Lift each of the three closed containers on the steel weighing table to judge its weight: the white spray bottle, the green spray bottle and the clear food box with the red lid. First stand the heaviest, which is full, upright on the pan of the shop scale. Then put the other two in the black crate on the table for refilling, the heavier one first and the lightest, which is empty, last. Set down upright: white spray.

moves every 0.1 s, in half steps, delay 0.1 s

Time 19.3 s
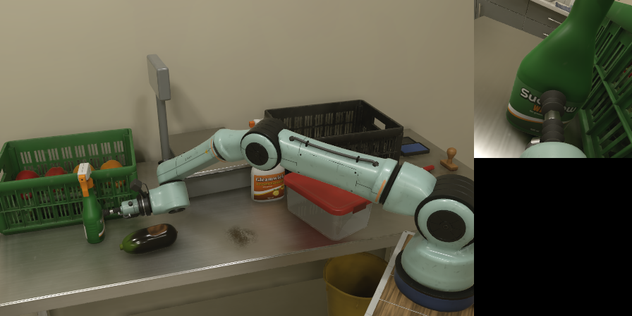C527 R405680521403509475475443578000e518619498

R491498495
R493498495
hold
hold
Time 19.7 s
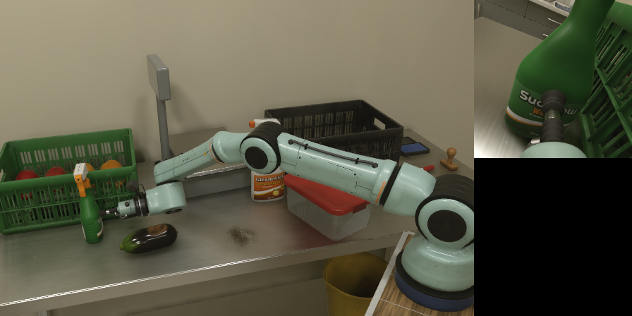C527 R404680520403509476475443578000e517620497

hold
R500494498
R500490498
R500482498
R501474496
R501470496
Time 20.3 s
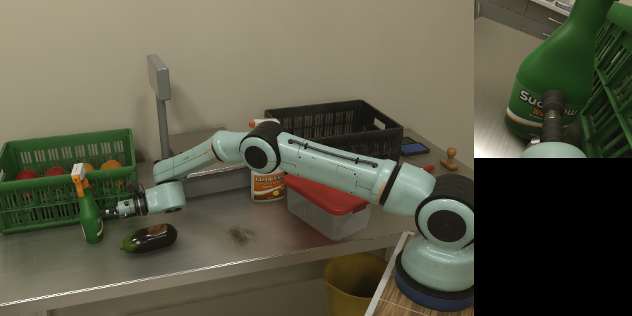C527 R404678520403509476475443578000e517618497

R500472498
R500476498
R500480498499498504500
hold
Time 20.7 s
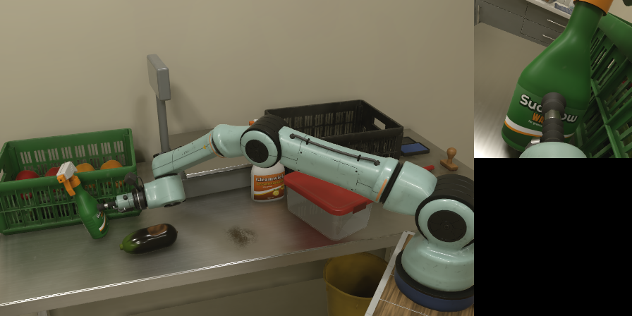C527 R404673520404509475475443578000e518615497

hold
hold
hold
R512494500
R524494501
